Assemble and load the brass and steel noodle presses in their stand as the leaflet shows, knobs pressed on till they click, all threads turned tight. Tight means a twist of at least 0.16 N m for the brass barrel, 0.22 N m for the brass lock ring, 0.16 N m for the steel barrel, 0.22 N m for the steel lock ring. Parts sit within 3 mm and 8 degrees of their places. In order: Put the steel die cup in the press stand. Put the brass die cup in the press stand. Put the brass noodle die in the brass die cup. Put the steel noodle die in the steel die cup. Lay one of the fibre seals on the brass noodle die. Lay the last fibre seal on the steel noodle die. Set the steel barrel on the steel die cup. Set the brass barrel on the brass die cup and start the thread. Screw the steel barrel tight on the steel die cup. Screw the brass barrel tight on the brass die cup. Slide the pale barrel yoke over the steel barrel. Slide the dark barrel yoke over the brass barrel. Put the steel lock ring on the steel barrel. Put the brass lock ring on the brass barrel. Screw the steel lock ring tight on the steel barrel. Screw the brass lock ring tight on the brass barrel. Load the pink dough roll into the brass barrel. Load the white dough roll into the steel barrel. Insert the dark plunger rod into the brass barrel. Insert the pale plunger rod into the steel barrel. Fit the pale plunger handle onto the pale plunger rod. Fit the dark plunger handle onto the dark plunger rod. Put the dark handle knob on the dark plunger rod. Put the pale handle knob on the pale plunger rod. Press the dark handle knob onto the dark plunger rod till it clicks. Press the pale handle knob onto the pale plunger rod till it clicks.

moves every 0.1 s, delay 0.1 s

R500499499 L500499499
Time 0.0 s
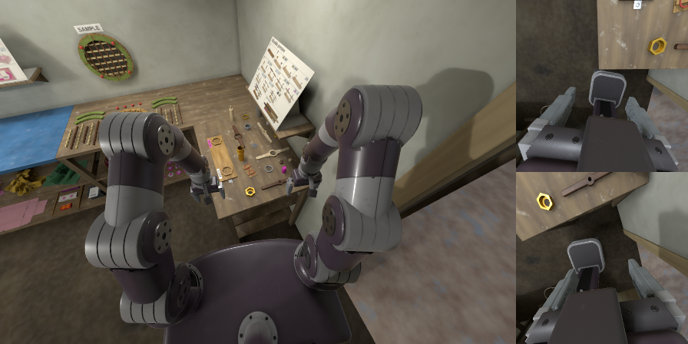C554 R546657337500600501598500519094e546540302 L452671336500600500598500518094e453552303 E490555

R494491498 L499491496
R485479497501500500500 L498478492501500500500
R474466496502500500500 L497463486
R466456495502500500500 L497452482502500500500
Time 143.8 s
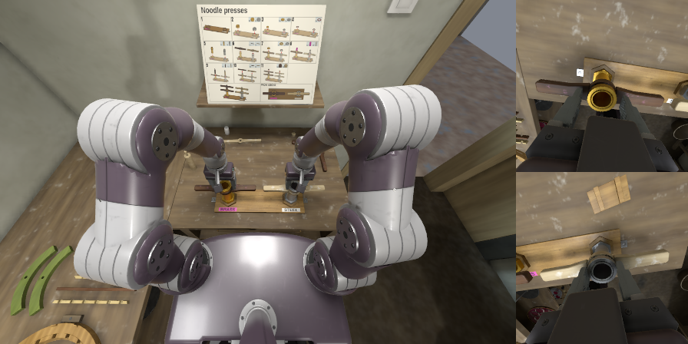C556 R540653332500600500600500492051e546539294 L469654333500600500600500508070e462542290 E500557

R501500500501556500500 L500500499500444500500
R500500500501556500500 L501500499500444500500
R500500500500556499500 L500499500500444500500
R500500500500556500500 L500499500500444500500
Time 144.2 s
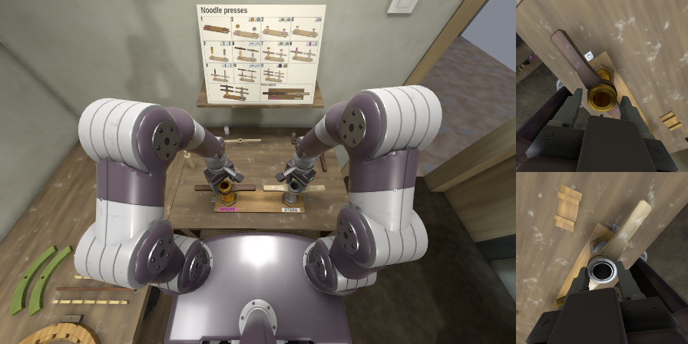C556 R540653332500600500560500420051e546539294 L469654333500600500561500579070e462542290 E500557

R500500499501556500500 L500499499500444500500
R500500499501557499500 L500499499500444500500
R500500500500557499500 L500499499500444500500
R500500500500556500500 L500500500500444500500
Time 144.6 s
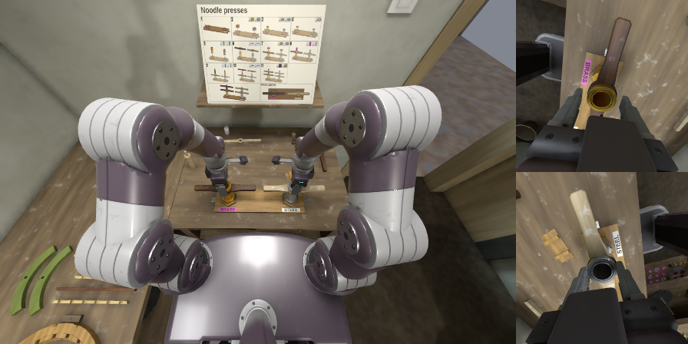C556 R540653332500600500481500402051e546539294 L469654333500600500482500598070e462542290 E500557

R500500500501555500500 L500500500500444500500
R500500500501554500500 L500499499500445500500
R500500500500548499500 L500499499500451500500
R500500500500529499500 L500499500500470500500
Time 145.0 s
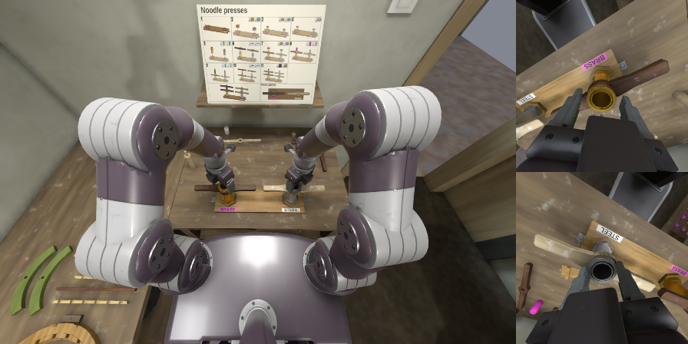C556 R540653332500600500421500439051e546539294 L469654332500600499421501562070e462542291 E500557

R500500500501511500500
hold
L501500499
R500499500500500500519 L501500499500500501477
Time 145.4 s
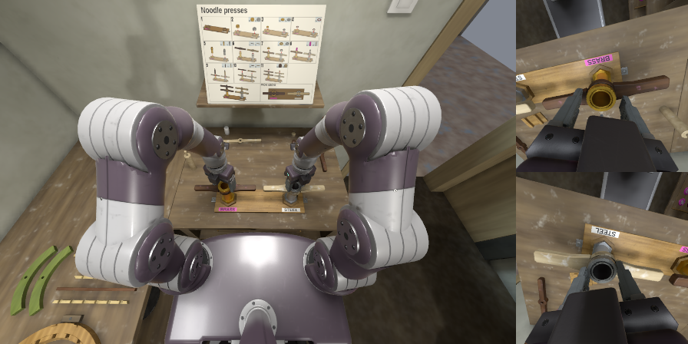C556 R540653332500600500408500461051e546539294 L469654333500600500408501539070e462542291 E500557

hold
R500500499
hold
R500499499500496500500 L500499499501504500495
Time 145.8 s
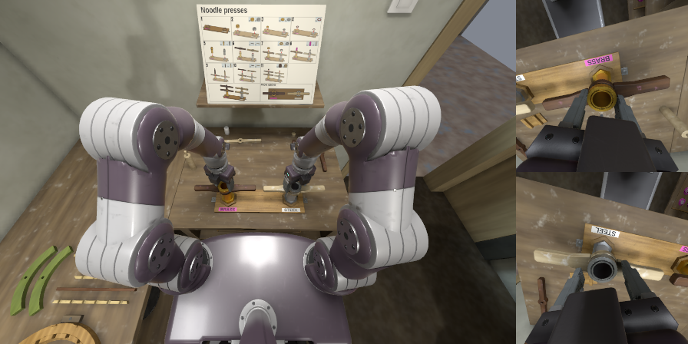C556 R540654332500600500408500461070e546539294 L469654332500600499408500538051e462542291 E500557

R500499499500477500500 L500499499501523500500
R500499499500456500500 L500499499500544500500
R500499499500446500500 L499499499500554500500
R500499499500444501500 L499499499500556499500
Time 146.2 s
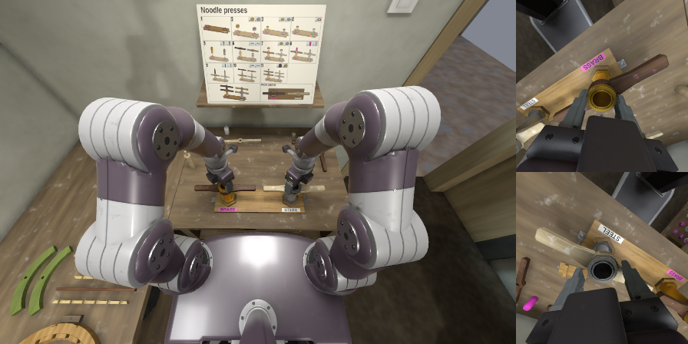C556 R540653332500600500426500433070e546539294 L469654332500600500426500567051e462542290 E500557

R500500499500443501500 L500499499500557500500
R500500499500444500500 L500499499500556500500
R500499499500445500500 L500499500500555500500
R500499499500444501500 L499499500500556500500
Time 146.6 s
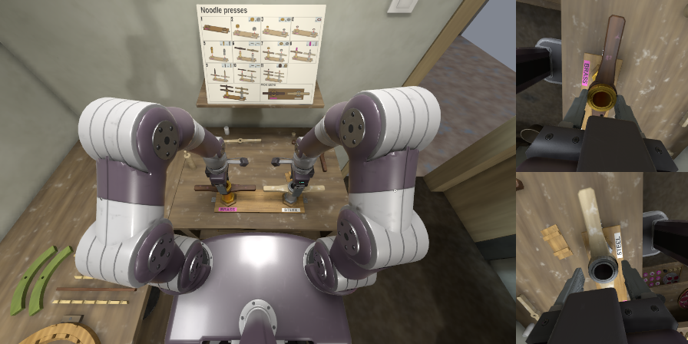C556 R540654332500600500510500401070e546540294 L469654332500600500510500599051e462542290 E500557

R500499499500444501500 L500499499500556500500
R500499499500444500500 L500499499500556500500
R500500499500443500500 L500499499500557500500
R500500499499445500500 L500499500500556500500
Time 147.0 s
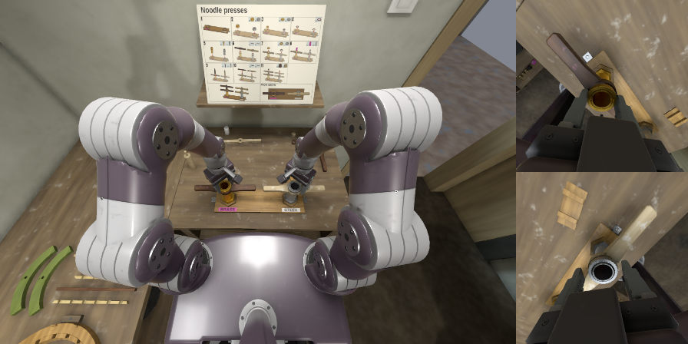C556 R540653332500600500574500433070e546539294 L469654332500600500574500567051e462542291 E500557

R500499499499455500500 L500499500500556500500
R500499499500467500500 L500499500501556500500
R500499499500481500500 L500499499501556500500
L500499499501556500500
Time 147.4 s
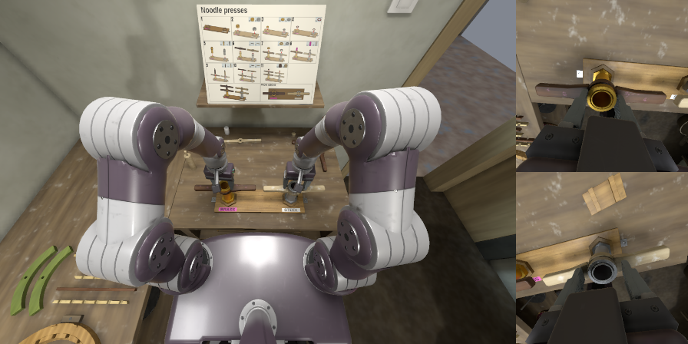C556 R540653332500600500600500498070e546540294 L469654332500600500598500479051e462542291 E500557

L500499499500556500500
L500499500500557500500
L500499500500556500500
L500499499500556500500
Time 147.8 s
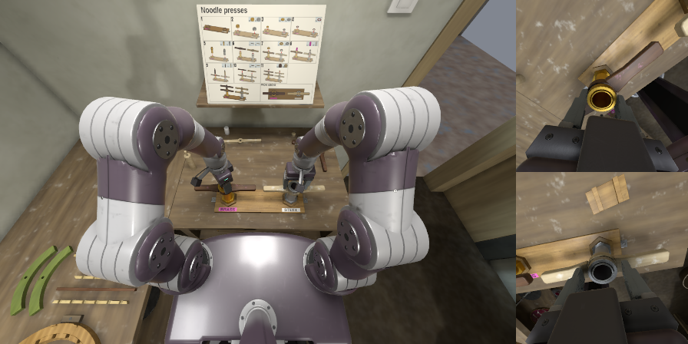C556 R540653332500600500600500500070e546540294 L469654332500600500550500413051e462542291 E500557

L500499499501556500500
L500499499501556500500
L500499499500556500500
L500499500500556500500
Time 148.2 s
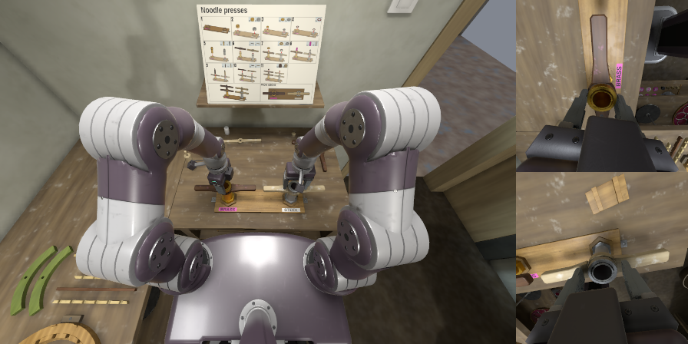C556 R540653332500600500600500500070e546540294 L469654332500600500470500405051e462542291 E500557

L500499499500556500500
L500499499501556500500
L500499499501554500500
L500499499500549500500
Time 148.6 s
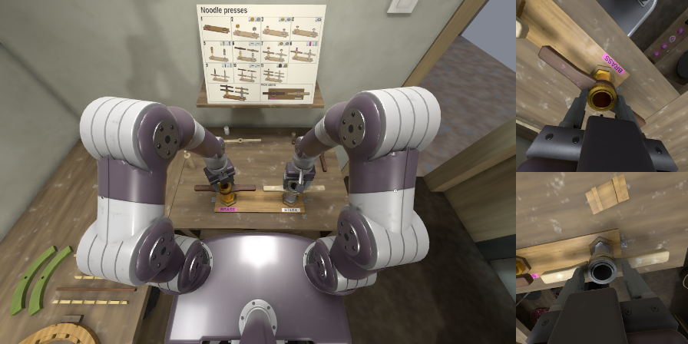C556 R540653332500600500600500500070e546540294 L469654332500600500409500458051e462542291 E500557

L500499499500530500500
hold
hold
hold
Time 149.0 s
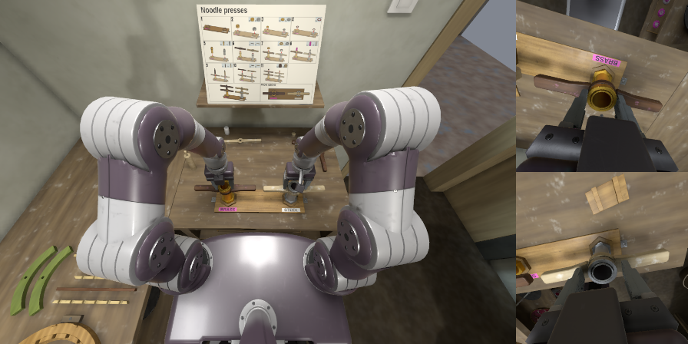C556 R540653332500600500600500500070e546540294 L469654332500600500400500493051e463542291 E500557

R500500499500500500474 L500499499500500500519
hold
R500499499
hold
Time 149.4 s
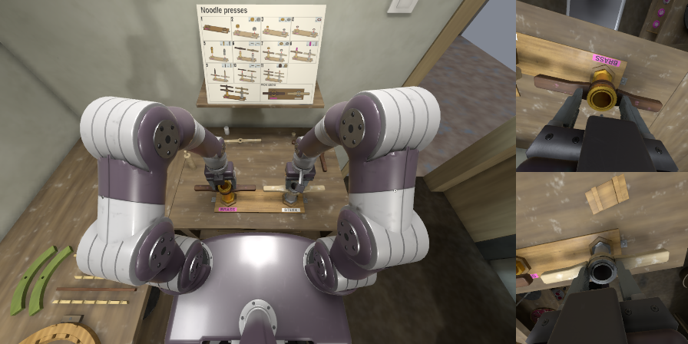C556 R540654332500600500600500500052e546540294 L469654332500600500400500493070e463542291 E500557

R500499499501512500500 L500500499500487500500
R500499499501534500490 L500500499500465500500
R500499499500550500500 L500499499500450500500
R500499499500555500500 L499499499500445500500
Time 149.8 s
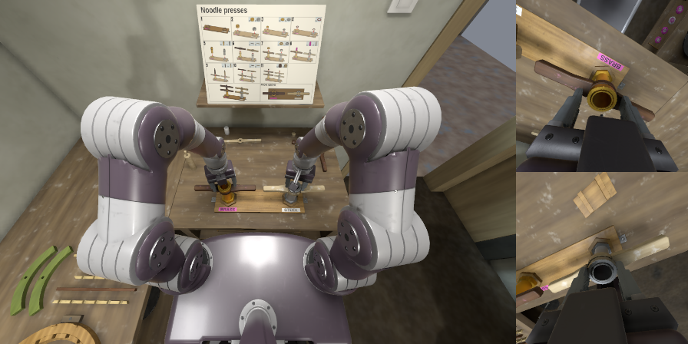C556 R540654332500600500595500467052e546540294 L469654332500600500408500461070e462542291 E500557

R500499499500557500500 L499499499500443500500
R499499499500557500500 L500499499500444500500
R499499500500557499500 L500499499500444500500
R499499500501556499500 L500499499500443501500
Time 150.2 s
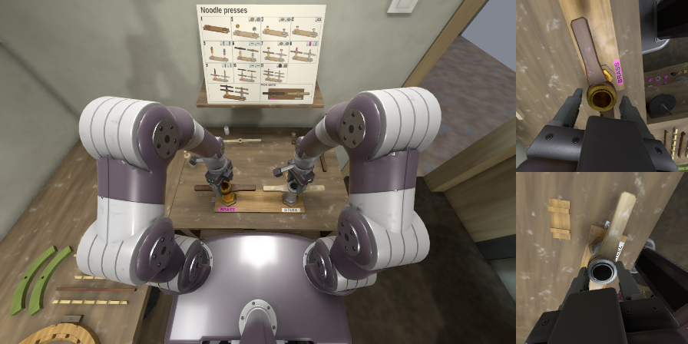C556 R540654332500600499539499408052e546540294 L469654332500600500467500405070e462542291 E500557

R500500499501549500500 L500499499500444501500
R500500499501539500500 L500500499500444500500
R500499499501526500500 L500500500500444500500
R500499500500514500500 L500499500500443500500
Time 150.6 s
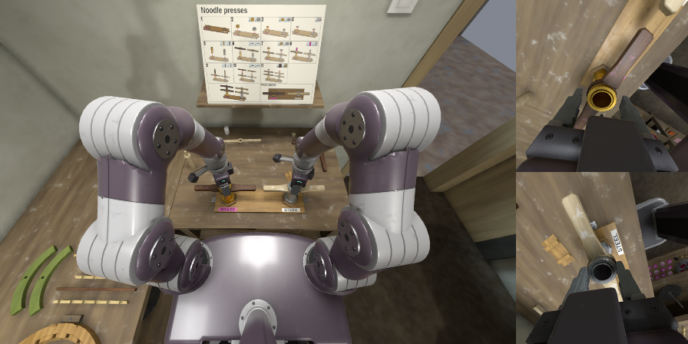C556 R540654332500600500477500403052e546540294 L469654332500600500549500413070e462541291 E500557

R500499500500506500500 L500499499500450500500
L500499499500462500500
L500500499500476500500
L500499499500489500500
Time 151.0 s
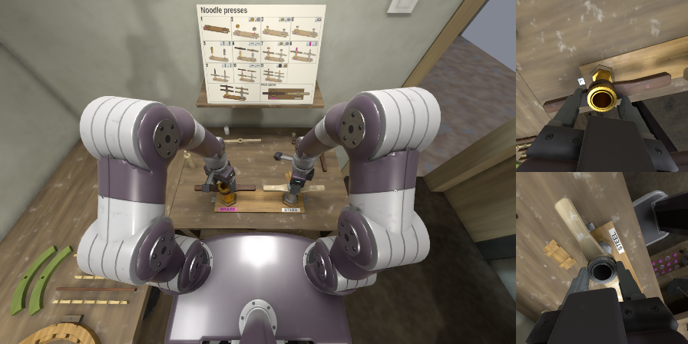C556 R540654332500600500471500404052e546540294 L469654333500600500592500461070e462541291 E500557

L500499499
hold
hold
R500499500500502500514 L500500499500500499474
hold
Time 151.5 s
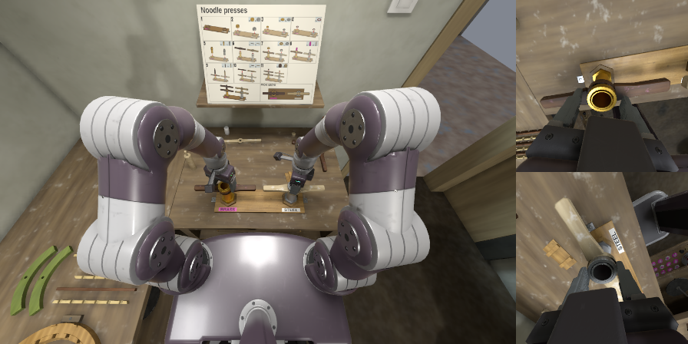C556 R540654332500600500471500404052e546540294 L469654333500600500594500466070e463541291 E500557

hold
hold
R500493499 L500499500500513500500
R500481499 L500499500500535500500
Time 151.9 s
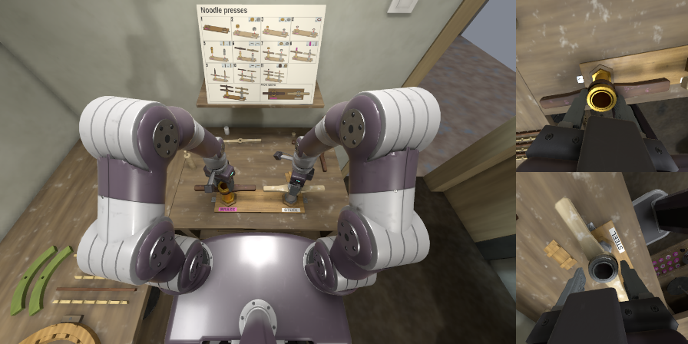C556 R540654333500600500469500405066e546540294 L469654332500600500594500466052e462541291 E500557

R504469502501500500500 L500499499501551500490
R510461507501500502500 L500499499501555500500
R519467515501500504472 L500499499501556500500
R529486524501500505500 L500499500500556500500
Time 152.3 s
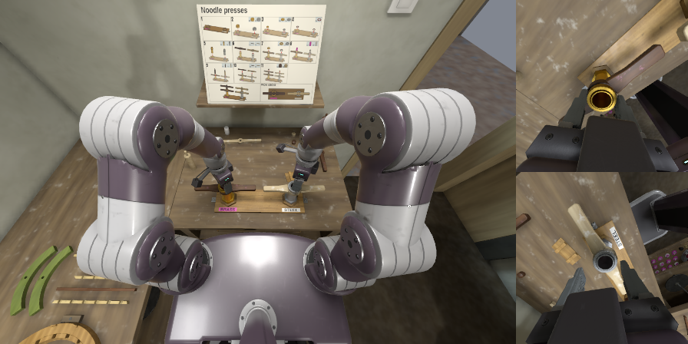C556 R542642334499600501469500405066e548535286 L470654332500600500554500416051e462542291 E500557

R536509530502500507500 L500499500500556500500
R540526533503500508500 L500499500501557500500
R542535533504502509500 L500499499501550500500
R541538532504505510500 L500499500501536501500
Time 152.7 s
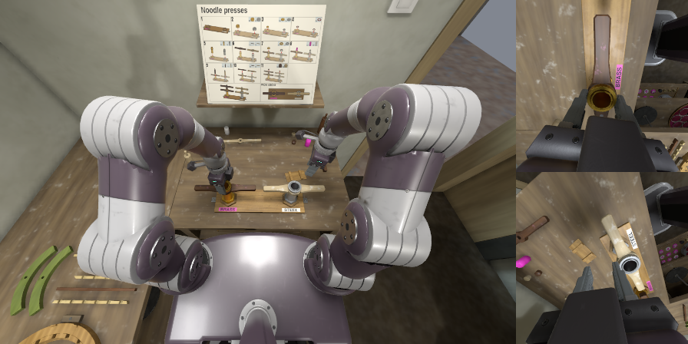C556 R555643346488599503469499405038e556539295 L469654332501600500473500404051e462542291 E500557

R540538530505509509500 L500499499500523500500
R538536527505514508500 L500499499500511500500
R533529527505517507500
R527517530505518505500
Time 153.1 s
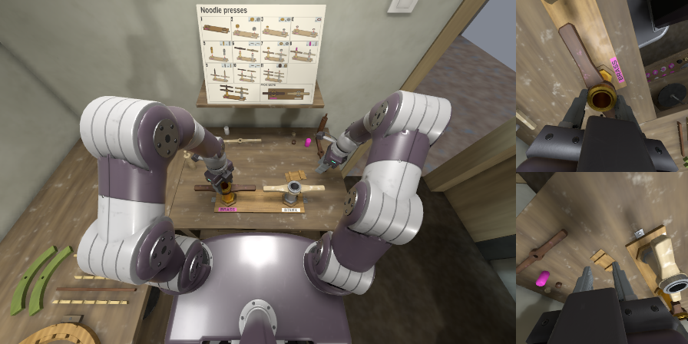C556 R572659360475596510457498409038e570553310 L469654332500600499442500418051e462542291 E500557

R519500539506519505500
R512483551507522505500
R505475558506521504500
R500473561504518503500
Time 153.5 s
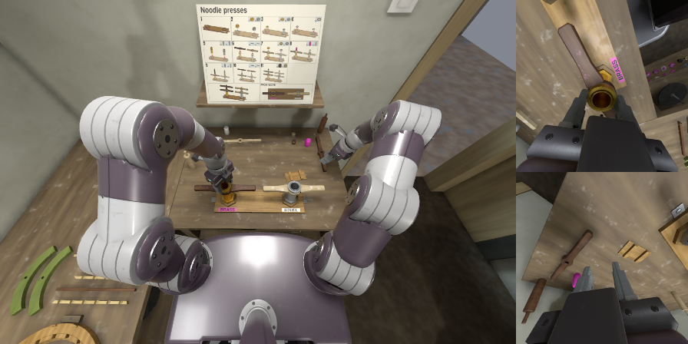C556 R580660377471593525434499425038e576560316 L469654332500600500442500418051e462541291 E500557

R495485558503513501500
R490504555
R487522546
R486534534
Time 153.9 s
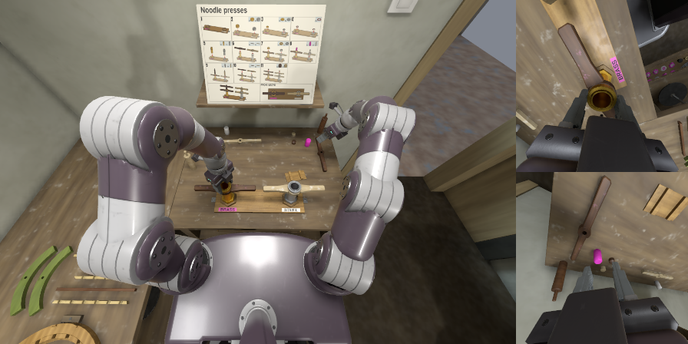C556 R578654402474591532421499438038e574570326 L469654332500600500442500418051e462541291 E500557

R488535522
R491527512
R495517506
R497507502
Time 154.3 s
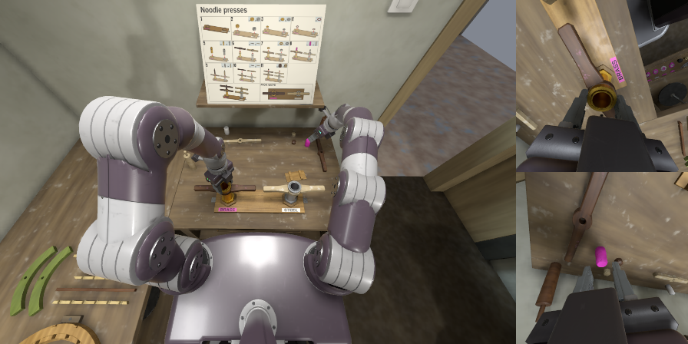C557 R573667412474591533421500438038e572586333 L469654332500600500442500418051e462541290 E500557

hold
hold
hold
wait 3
R497507503
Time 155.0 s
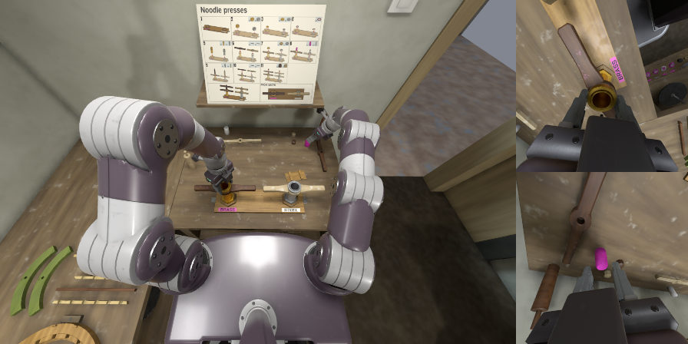C556 R573669413474591534421500439038e572587334 L469654332500600500442500419051e462541291 E500557

R494515507
R493518508
R495516506
R496513504
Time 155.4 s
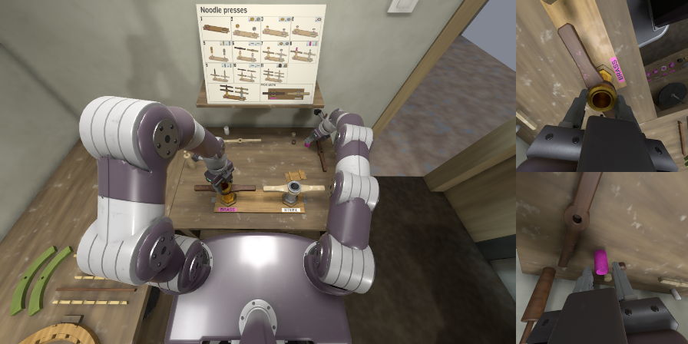C556 R571674415474591533421500438038e571594336 L469654332500600500442500419051e462541291 E500557

R497508503
R498503501
hold
hold
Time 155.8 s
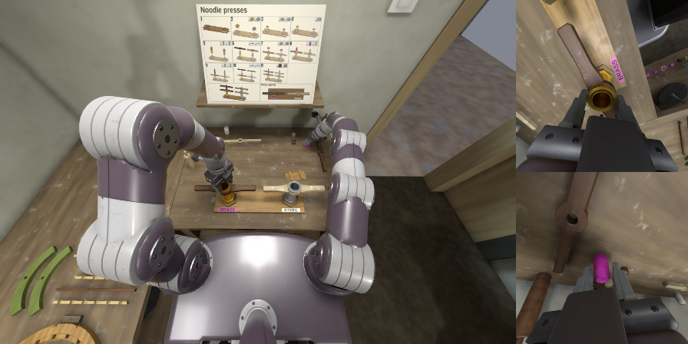C557 R570679417474591533421500439038e570599337 L469654332500600500442500419051e462541290 E500557

hold
R500499499500500500486
hold
hold
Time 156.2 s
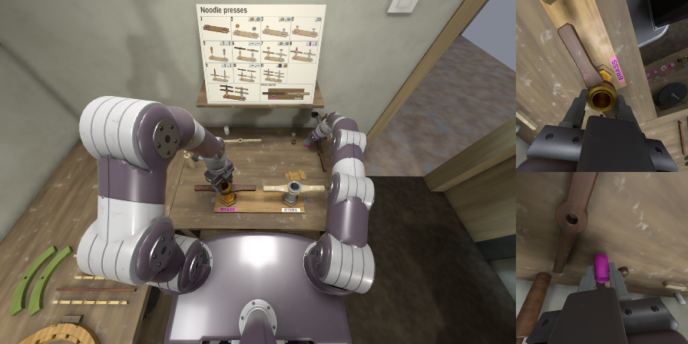C556 R570679418474591533421500439026e570599337 L469654332500600500442500419051e462541291 E500557

hold
R499499499
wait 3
R499491497 L499499500500502500514
R497484492500499500500 L499498500
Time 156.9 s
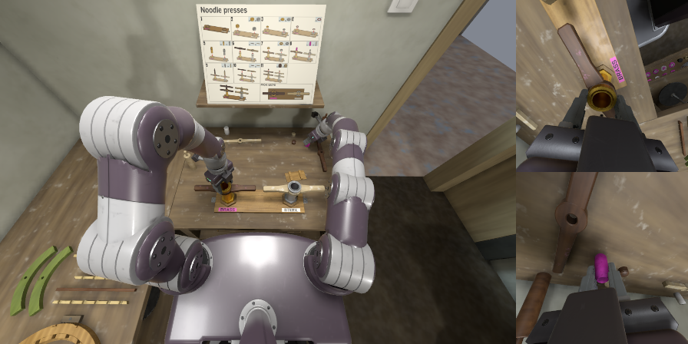C556 R570679418474591533421500439024e570599337 L469654332500600500442500419051e462541291 E500557

R492481478500495500500 L498490499500501500500
R486482461500490500500 L495481501501499500500
R482482448500486500500 L481478509501494500500
R479483440499484500500 L467481518500490500473
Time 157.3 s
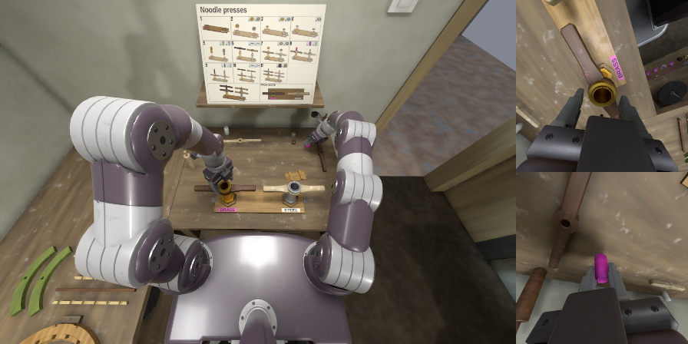C557 R567673409472590532426501433024e569584333 L468650332500600500442500419065e461540288 E500557

R476484437499482501500 L455488526500486500500
R473483438499480501500 L449495529500484500500
R469481442498479500500 L447500530500483501500
R464480445498479500500e485467479 L447504529500484501500e488508515
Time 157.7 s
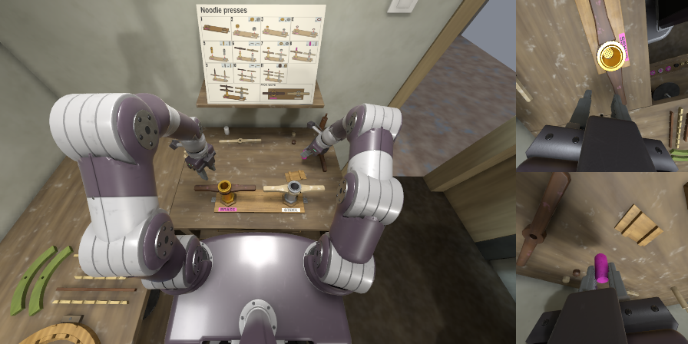C556 R559667386466590526441501419024e567565322 L454645341501600500455500411038e454540292 E500557

R460478449499479501500 L454509525501486501500e479519523
R456476452499478501500 L462514520500489501500e482518523
R452475458498478501500e487487487 L476516513500492501500e487514519
R450474462498477501500e475481478 L488515506501495501500
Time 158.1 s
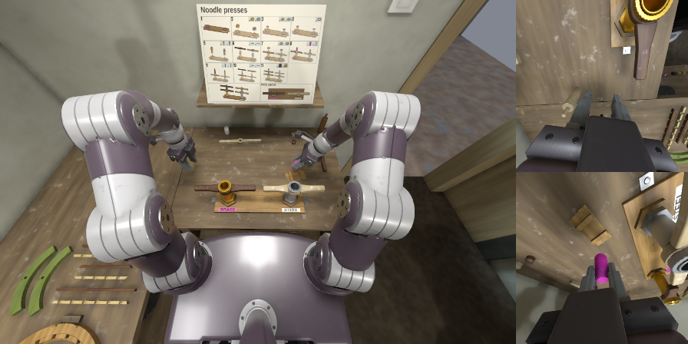C556 R541657361460591513472502404024e559551311 L432648353501600499477500403038e446547302 E500557

R448473465499477500500e473483477 L496510502
R446473468499478500500e474485479
R445473471499479501500e475488483
R444475473499479501500e476490486 Le500501501
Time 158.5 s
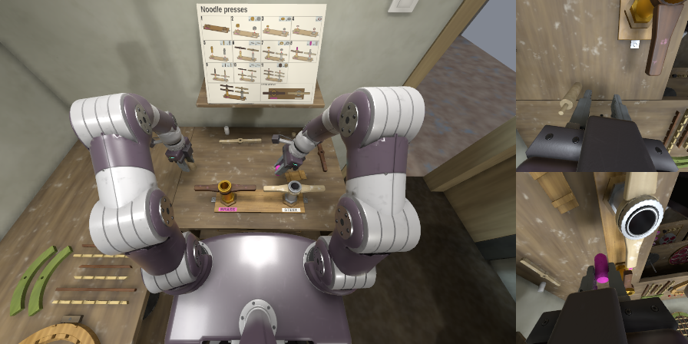C556 R520646346459591499504501400024e548543301 L429652355500600500481500402038e444550305 E500557

R443476476499479501500
R441478479499480501500
R439482484500481501500
R439487488500483502500
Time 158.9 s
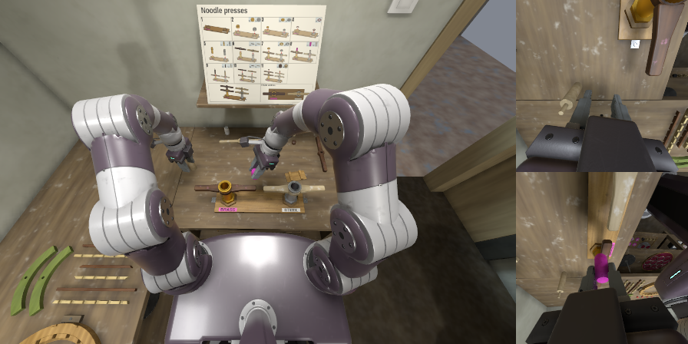C556 R496637336461591486534500406024e538541296 L429653355500600500481500402038e444550305 E500557

R446496492499486502500
R457506495499489501500
R473513497500492501500
R488516498 L501499499
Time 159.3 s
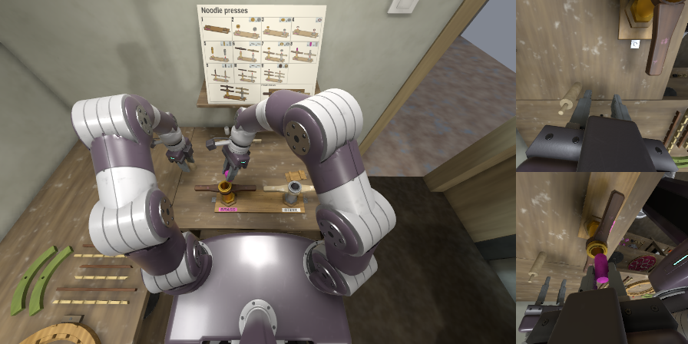C556 R473636332465591477553499415024e526545299 L429653355500600500481500402038e444550305 E500557

R498510499500498502500
R501503499500499501500
hold
hold
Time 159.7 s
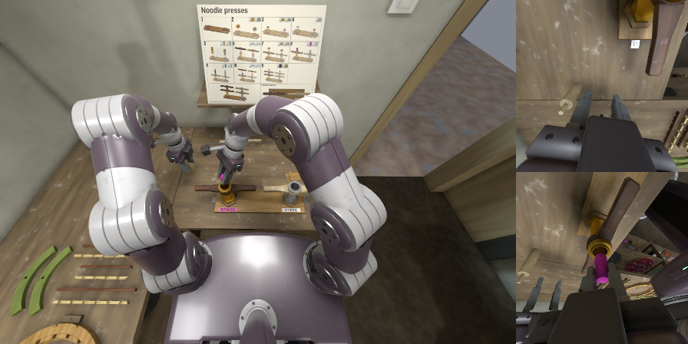C556 R470640331465591476556500417024e523548301 L429653355500600500481500402038e444550305 E500557

hold
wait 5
R502499499 L502499499
hold
hold
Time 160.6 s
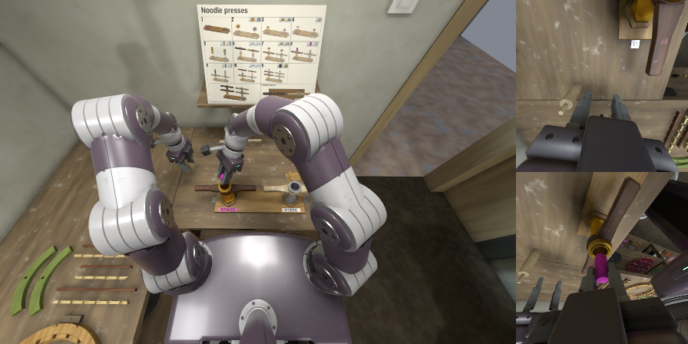C556 R470640331465591476556500417024e523548301 L429653355500600500481500402038e444550305 E500557

hold
R498505497
R497511495
R498512496
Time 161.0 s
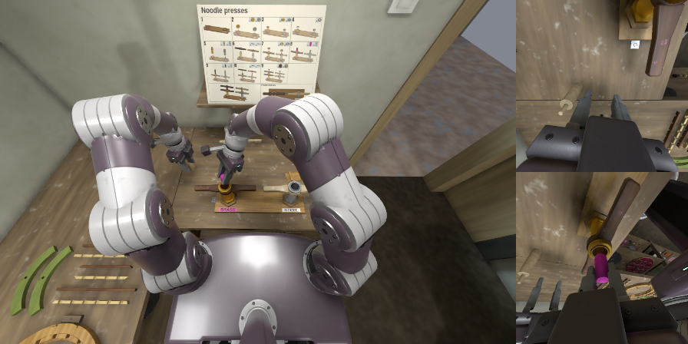C556 R470641331465591476556500417024e523548301 L429653355500600500481500402038e444550305 E500557

R500511498
R501513499
R501513499
R501508499
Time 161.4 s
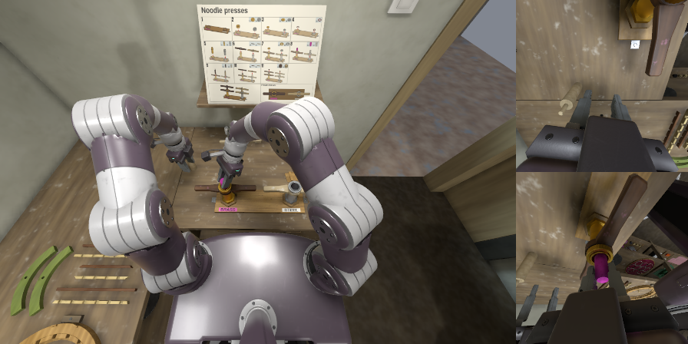C556 R469647330465591476556500417024e521551303 L429653355500600500481500402038e444550305 E500557

R501502499500500500518
hold
hold
hold
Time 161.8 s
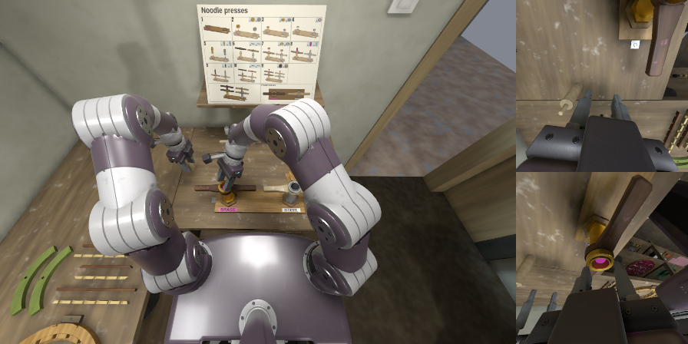C556 R469649330465591476556499417042e520552303 L429653355500600500481500402038e444550305 E500557

hold
hold
hold
hold
